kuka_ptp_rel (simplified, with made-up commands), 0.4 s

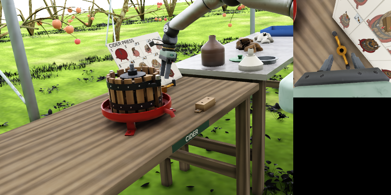R joints 16 71 14 48 0 56 -69, 763 -88 87, 14 20 -97, 83 -56 0, 58. Torso joints 559. Base. Camera -138 1055 445, 64 -71 -30, -76 -64 -10

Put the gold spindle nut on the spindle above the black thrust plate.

PTP_REL {A1 -0.36, A2 1.29, A3 -0.06, A4 -0.51, A5 -0.06, A6 -0.83, A7 0.06}
